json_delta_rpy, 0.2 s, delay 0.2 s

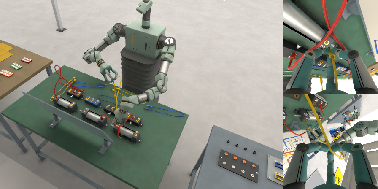R 450 -30 280, 35 87 -34, -36 46 81, 7, tips 0 -12 132, 10 4 132, -10 6 133. L 652 114 119, 7 -32 -95, 96 -23 14, 9, tips 0 12 145, 10 -6 146, -12 -8 146. Base. Camera 1334 586 1234, -64 -28 -71, -45 89 6

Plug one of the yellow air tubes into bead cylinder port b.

{"right": {"grip": 0.00}, "left": {"grip": 0.17}}
